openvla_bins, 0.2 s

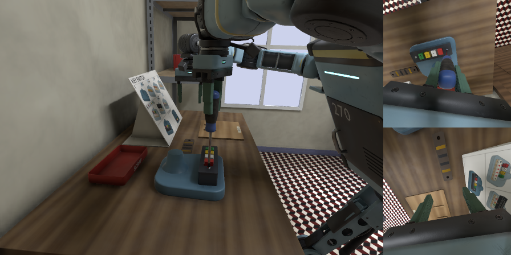R -6 -110 916, -1 95 31, -100 -4 9, 66. L 49 -48 559, -1 95 31, -54 26 -80, 29. Base. Camera 364, 2 -95 -31

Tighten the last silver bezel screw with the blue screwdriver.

128 128 128 128 128 128 154 127 128 128 126 212 156 0 128 128 128
